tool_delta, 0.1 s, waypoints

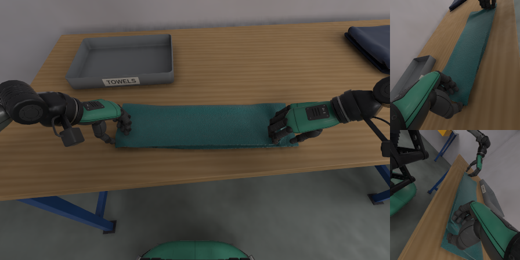R 243 421 268, -5 99 15, -100 -6 5, 33, tips 15 23 124, 21 71 125, 4 71 125, -12 72 121, -27 74 110. L -210 420 282, -2 100 -1, -65 -2 -76, 26, tips 15 -26 124, 21 -67 125, 4 -68 125, -12 -68 121, -28 -70 109. Base. Head 0 45. Camera 448, 0 81 58, 100 0 0

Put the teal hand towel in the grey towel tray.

R499497498500500500512t500494500i500505500m500506500r500506500l500505500 L500502499500500500507t500504500i500496500m500497500r500497500l500496500 B499500500 E500498
